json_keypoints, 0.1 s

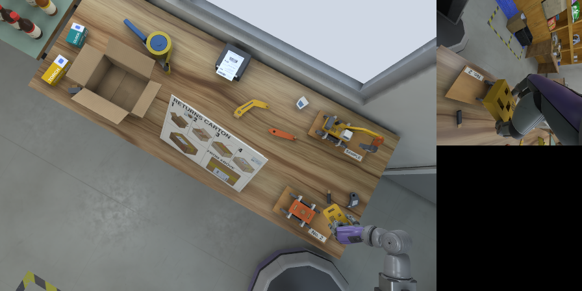R 514 287 216, 44 26 -86, -80 54 -25, 29, tips 15 12 122, 15 80 123, 7 32 69, -7 29 64, -17 31 57. Base. Camera 479 756 1416, 10 4 -99, 40 -92 1
{"arm": {"points": [461.3, 256.1, 319.9, 533.5, 273.6, 222.5, 494.2, 299.9, 210.3], "thumb": [15.3, 12.4, 122.2], "index": [15.2, 80.2, 122.9], "middle": [7.1, 32.3, 69.4], "ring": [-7.5, 29.0, 64.1], "little": [-16.8, 30.9, 56.6]}, "base": [0.0, 0.0, 0.000]}

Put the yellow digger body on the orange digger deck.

{"arm": {"points": [455.8, 293.4, 300.2, 520.8, 320.0, 201.5, 492.3, 335.3, 192.5], "thumb": [16.4, 27.4, 119.2], "index": [16.3, 62.8, 121.1], "middle": [7.1, 31.9, 70.1], "ring": [-7.8, 29.4, 62.9], "little": [-16.6, 31.0, 57.7]}, "base": [0.1, -0.2, 0.000]}
